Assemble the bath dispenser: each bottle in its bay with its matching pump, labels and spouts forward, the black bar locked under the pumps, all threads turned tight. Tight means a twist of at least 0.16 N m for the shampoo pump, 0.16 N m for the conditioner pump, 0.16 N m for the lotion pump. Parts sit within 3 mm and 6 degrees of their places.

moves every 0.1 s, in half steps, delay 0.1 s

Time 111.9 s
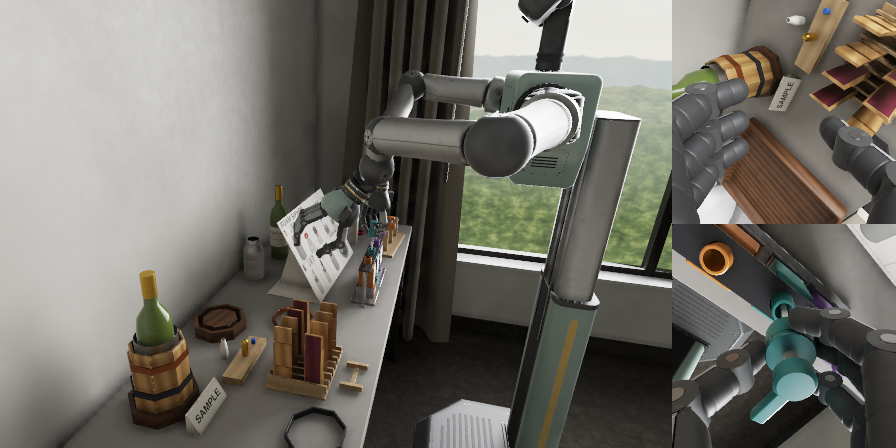C521 R540633592497600507450493586027t500481644i523511644m500525647r477511644e569516641 L489596484438578498577562512048t500534645i523468647m500468647r477468647e565526419

R506550494509500506500
R506538498i500499500m500481494
R504526502t500511497i500501500m500482495
R500512507501500502500t500510497
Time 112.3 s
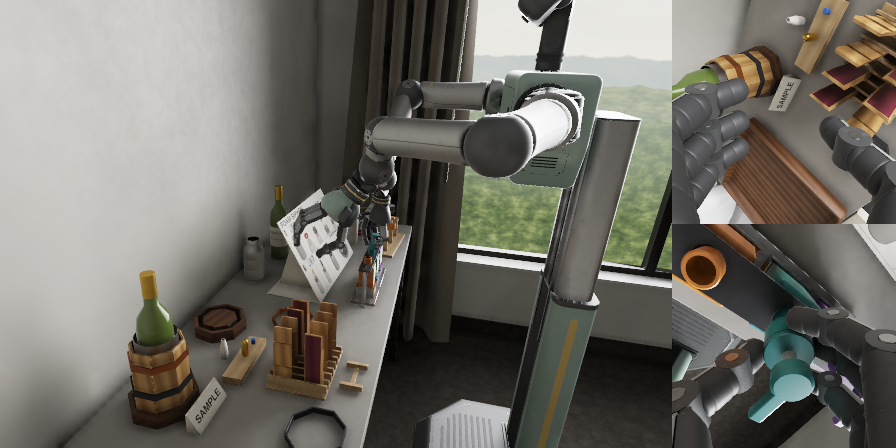C521 R540643591495599512450487586027t500480645i523511644m500525647r477511645e566523635 L489597484438578498577562512048t500534645i523468647m500468647r477468647e565526419

R499504510m500483495r500501500
R498504508494500499500t500509497
R501508504489500495500
R502510503489500495500
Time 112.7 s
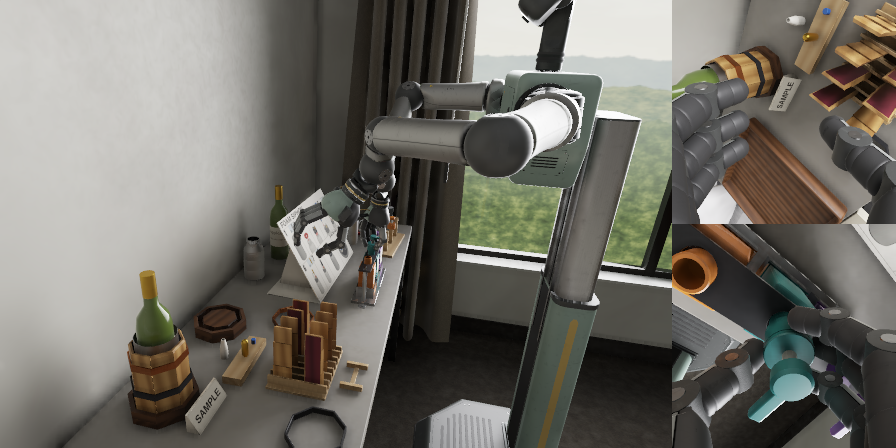C521 R540645592495599509450489586028t500480645i523512644m500525647r477512645e567525636 L489596484438578498577562512048t500534645i523468647m500468647r477468647e565526419

R503510501491500494500
R503506501
hold
hold
